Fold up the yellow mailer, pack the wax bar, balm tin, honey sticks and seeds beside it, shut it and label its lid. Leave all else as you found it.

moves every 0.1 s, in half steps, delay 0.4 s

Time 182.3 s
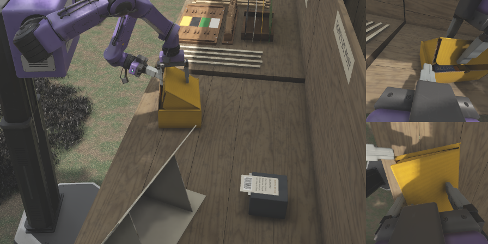C534 R490721652511599500599489501093e448614597 L477726675592532478477499403000e451630708

hold
hold
hold
hold
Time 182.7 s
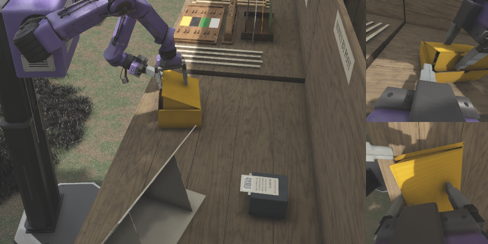C534 R489724652514599500599486501094e448615598 L477726675592532478477499403000e451630708

R481502499500500520500
R465498497500498530500
R455502497500498530500e519520467
R455512497
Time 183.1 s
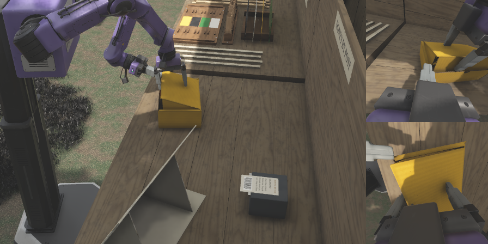C534 R489725652515599500599485501094e448615598 L477726675592532478477499403000e451630708

R466520499
R476526499498500509500
R486528502
R493528502 L503510500
